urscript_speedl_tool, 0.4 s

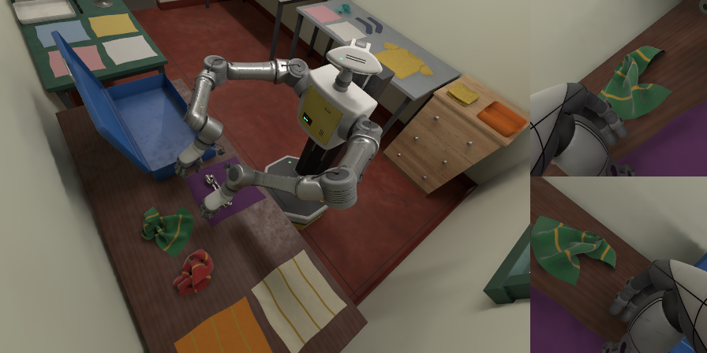R -195 899 560, -3 100 -2, -81 -4 -58, 35, tips 14 25 134, 25 76 136, 6 76 135, -11 77 131. L -91 932 406, -3 100 -2, 81 4 58, 33, tips 15 -26 134, 26 -75 135, 7 -76 135, -11 -43 72. Base. Camera 1776, 12 84 53, 99 -14 0

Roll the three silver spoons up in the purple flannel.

speedl(in_tool([0.004, 0.002, 0.102, 0.00, 0.00, 0.00]), a=5) # right
rq_move(190) # right
set_thumb([0.001, 0.006, 0.000]) # right
set_index([0.000, -0.001, 0.000]) # right
set_middle([0.000, -0.003, 0.000]) # right
set_ring([0.000, 0.000, 0.000]) # right
speedl(in_tool([0.000, -0.003, 0.044, 0.00, 0.00, 0.00]), a=5) # left
rq_move(173) # left
set_thumb([0.000, 0.000, 0.000]) # left
set_index([0.000, 0.000, 0.000]) # left
set_middle([0.000, 0.000, 0.000]) # left
set_ring([0.000, 0.000, 0.000]) # left
set_base([0.000, 0.000, 0.000])
